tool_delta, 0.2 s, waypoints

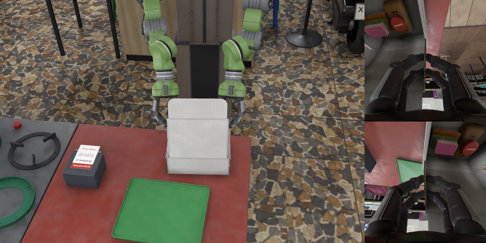R -93 984 1068, 1 84 -55, 100 4 8, 0, tips 19 -6 145, 18 6 145, -18 6 146, -18 -6 145. L 123 983 1053, -9 84 -54, 97 -4 -23, 0, tips 18 5 146, 18 -7 146, -18 -6 145, -18 6 145. Base. Camera 1179, -3 68 74, 100 4 0

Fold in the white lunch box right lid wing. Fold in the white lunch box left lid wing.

R511506501506490514500t500527482i500462471m500461470r500536473 L511493501494490486500t500473482i500539470m500538471r500462472 B500500500
